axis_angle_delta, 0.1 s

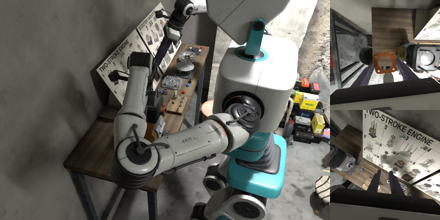R 470 -183 231, 37 19 -91, 46 -89 0, 30. L 357 220 203, 8 -2 -100, 26 -97 4, 81. Base. Camera 34 773 824, 29 -70 -65, -92 -39 0

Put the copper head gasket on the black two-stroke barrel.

right position: 0.0 0.0 0.0
left position: 0.7 -2.5 4.7; rotation: 0.03 0.11 -0.99 2.5; gripper: 7.1
base: 0.0 0.0 0.0
